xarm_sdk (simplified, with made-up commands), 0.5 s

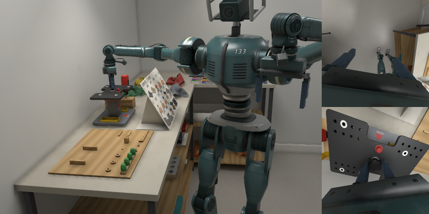R 73 -745 211, 0 0 -100, 57 82 0, 35. L 476 325 392, 0 0 -100, 0 -100 0, 110. Base. Camera 1353 554 673, -76 -56 -32, -58 81 -4
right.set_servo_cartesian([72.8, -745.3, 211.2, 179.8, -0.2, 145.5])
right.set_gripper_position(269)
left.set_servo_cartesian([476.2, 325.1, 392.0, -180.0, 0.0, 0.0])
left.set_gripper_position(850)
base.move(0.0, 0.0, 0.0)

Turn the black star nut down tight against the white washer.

right.set_servo_cartesian([73.1, -746.3, 211.2, 179.7, -0.2, 145.4])
right.set_gripper_position(384)
left.set_servo_cartesian([476.3, 325.3, 391.8, -180.0, 0.0, 0.0])
